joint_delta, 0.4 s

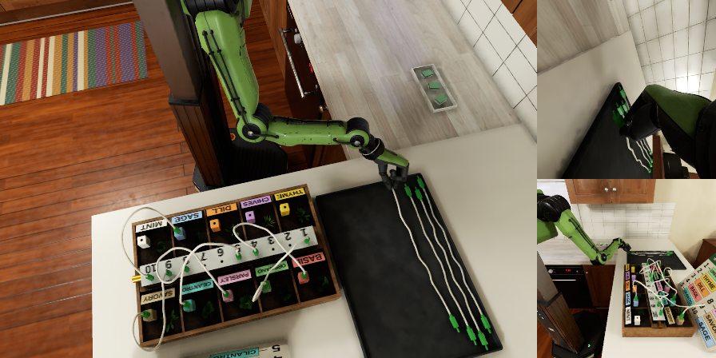R joints 12 22 85 -48 -23, 584 -389 965, 20 -58 -79, 96 27 5, 0, tips 14 38 125, 16 55 126, 6 44 68, -10 40 61. Torso joints 873. Base. Camera 275 -858 1934, -6 43 -90, 100 9 -2

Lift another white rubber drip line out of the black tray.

R388497665436530500t502513496i502488496m500500496r500502497 B500500500
